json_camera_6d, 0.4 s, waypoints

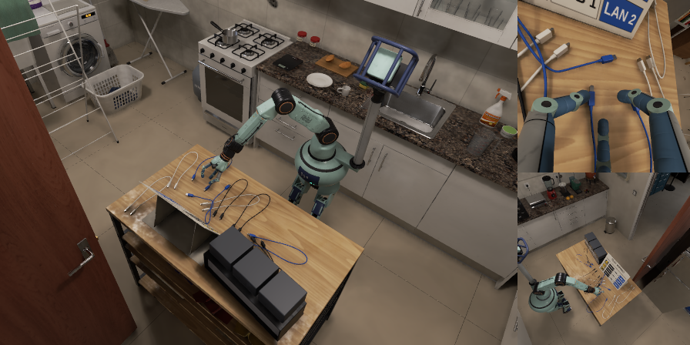R -278 32 2027, -61 71 34, -50 -68 53, 49, tips 0 -31 146, 27 16 147, -32 17 147. Base. Camera 1574, 6 -69 -72
{"arm": {"position": [-0.278, 0.032, 2.027], "rotation": [-0.610, -0.154, -0.777, -0.503, -0.682, 0.531], "gripper": 0.049, "thumb": [0.000, -0.031, 0.146], "index": [0.027, 0.016, 0.147], "middle": [-0.032, 0.017, 0.147]}, "base": [0.000, 0.000, 0.000]}

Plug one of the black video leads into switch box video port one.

{"arm": {"position": [-0.267, 0.042, 2.013], "rotation": [-0.604, -0.154, -0.782, -0.519, -0.669, 0.532], "gripper": 0.046, "thumb": [0.000, -0.032, 0.146], "index": [0.026, 0.016, 0.147], "middle": [-0.028, 0.016, 0.147]}, "base": [0.000, 0.000, 0.000]}
